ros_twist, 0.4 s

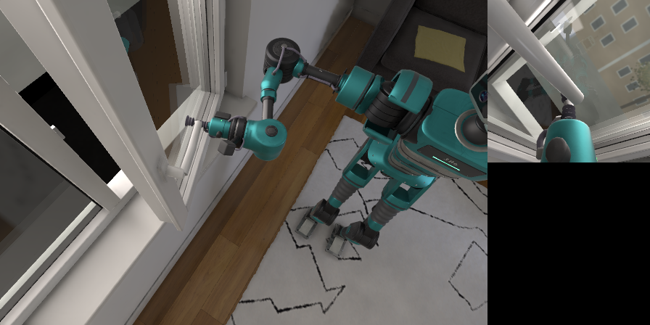R 396 -561 1199, 34 -94 1, -36 -12 92, 40. Camera 652 -297 1725, -41 -18 -89, -53 85 7

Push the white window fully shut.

twist: {linear: {x: -0.014, y: -0.006, z: 0.085}, angular: {x: 0.00, y: 0.00, z: 0.00}}
gripper: {position: 0.040}
